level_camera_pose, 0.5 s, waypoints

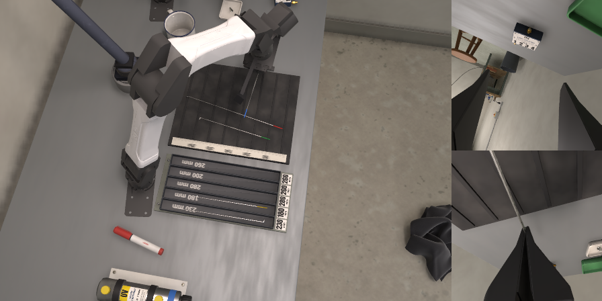R 80 969 586, 12 91 40, -96 0 29, 0. L 35 908 890, 71 70 -5, -8 15 99, 75. Camera 1032, -1 94 35, 100 1 0
R520742396512591540404500529000 L509727473571570495492515599075

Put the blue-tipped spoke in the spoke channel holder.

R513739371534591525437502578000
